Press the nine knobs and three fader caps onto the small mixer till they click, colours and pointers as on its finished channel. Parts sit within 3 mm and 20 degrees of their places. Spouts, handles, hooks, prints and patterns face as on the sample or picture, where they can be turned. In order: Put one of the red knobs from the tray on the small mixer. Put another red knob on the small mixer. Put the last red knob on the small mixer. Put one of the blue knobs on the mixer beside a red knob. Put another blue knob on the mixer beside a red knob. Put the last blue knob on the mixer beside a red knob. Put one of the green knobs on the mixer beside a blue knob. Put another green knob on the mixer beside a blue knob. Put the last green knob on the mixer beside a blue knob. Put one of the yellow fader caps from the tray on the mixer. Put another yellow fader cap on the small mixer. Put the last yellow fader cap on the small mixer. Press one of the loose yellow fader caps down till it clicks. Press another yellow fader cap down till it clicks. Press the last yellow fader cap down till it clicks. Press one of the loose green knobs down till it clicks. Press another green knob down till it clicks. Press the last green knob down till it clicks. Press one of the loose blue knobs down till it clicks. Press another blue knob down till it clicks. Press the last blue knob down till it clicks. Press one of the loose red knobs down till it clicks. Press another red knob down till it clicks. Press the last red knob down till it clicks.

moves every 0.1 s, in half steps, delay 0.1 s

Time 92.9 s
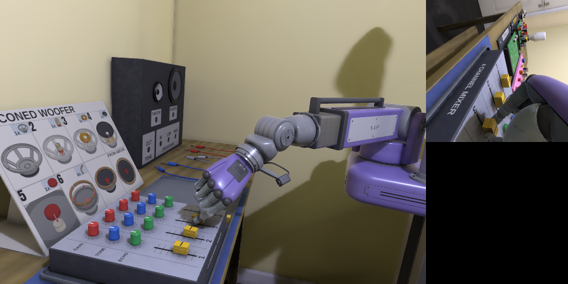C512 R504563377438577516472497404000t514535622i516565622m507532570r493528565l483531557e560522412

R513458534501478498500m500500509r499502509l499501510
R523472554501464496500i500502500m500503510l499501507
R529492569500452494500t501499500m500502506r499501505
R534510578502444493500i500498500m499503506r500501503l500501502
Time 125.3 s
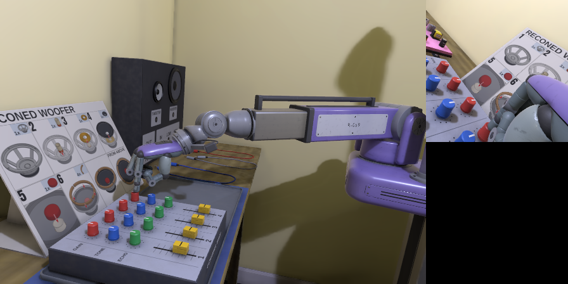C512 R467561399469592477413463467000t522545580i518551620m506536587r491532578l481532571e529525432

R512438520i500499500
R528432548i499503501
R541440574
R549458588i500502501
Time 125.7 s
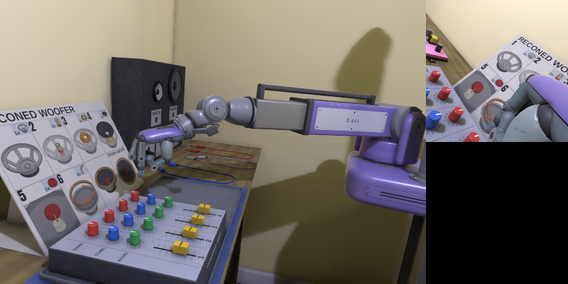C512 R470550405470593478413464467000t522545580i518548619m506536587r491532578l481532571e533513439

R546476587
R539490574
R527496553
R516498529
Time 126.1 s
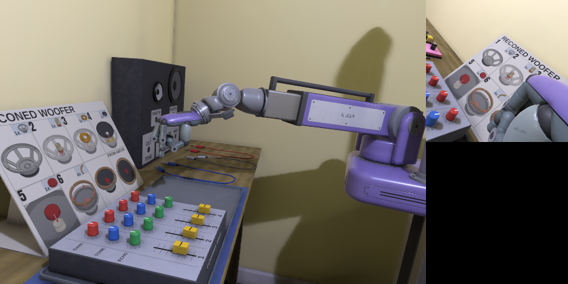C512 R478545421470593477413464467000t522545580i518550619m506536587r491532578l481532571e541511452

R508500512
hold
hold
hold
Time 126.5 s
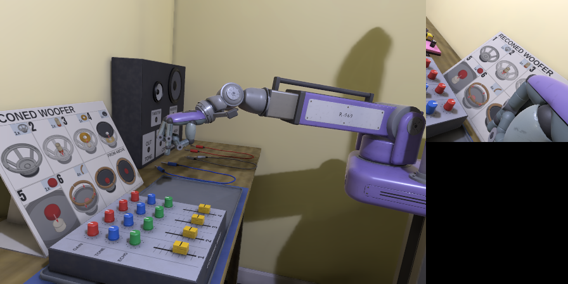C512 R480545423471593477413464467000t522545580i518550619m506536587r491532578l481532571e542511453

Rt499500502i499503501
Rt499498513i499516503m499505508r500501503l500500501
Rt496480535i500534504m498525528r499508523l499504512
Rt495458539i502542500m498544534r497536542l494525531
Rt495448526i504537496m499555525r496563537l491553531
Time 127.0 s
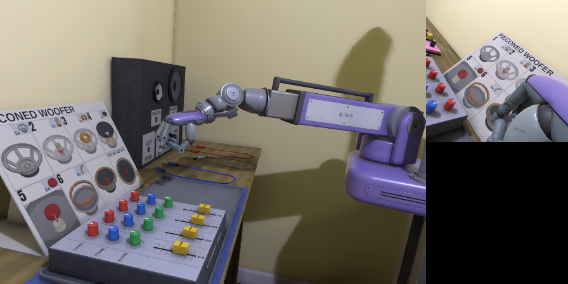C512 R480545423471593477413464467027t518528613i518581623m504558613r490541603l478537586e542511453

Rt497466510m500540510r496559518l493558516
Rt499481500m500524501r500536501l495545497
Ri501503499m500513499r501515497l501518495
Rt500496499r501509498l501510495
